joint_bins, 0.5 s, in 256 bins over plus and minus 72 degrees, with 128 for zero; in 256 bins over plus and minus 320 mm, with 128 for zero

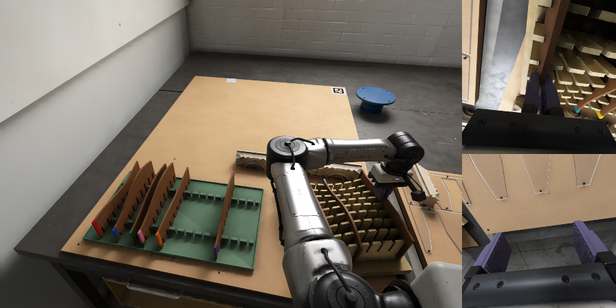R joints 82 76 -68 128 97 -102 52, 379 -360 220, 0 0 -100, 0 -100 0, 94. L joints 86 19 -89 96 -93 90 -88, 507 14 131, 0 0 -100, -25 97 0, 6. Torso joints 241. Camera -130 357 756, 75 16 -64, 20 -98 -1

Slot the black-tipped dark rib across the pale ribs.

128 128 128 128 128 128 128 255 126 128 127 128 126 126 128 0 128
